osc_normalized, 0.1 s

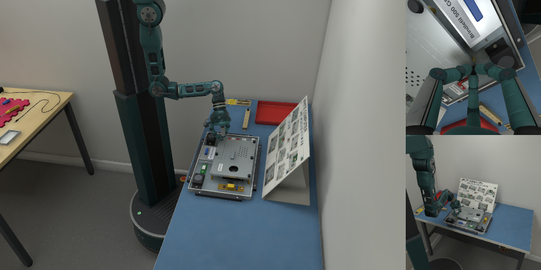R 328 123 72, 0 1 -100, -81 59 1, 7, tips 0 -12 152, 11 6 151, -10 6 151. Base. Camera 1135 -799 1043, -56 55 -62, 73 68 -5

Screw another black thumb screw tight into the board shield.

[0.000, 0.000, 0.000, 0.005, 0.004, -0.342, 1.00, 0.000, -0.024, 0.013, 0.031, 0.019, 0.021, -0.031, 0.022, 0.021, 0.000, 0.000, 0.000]
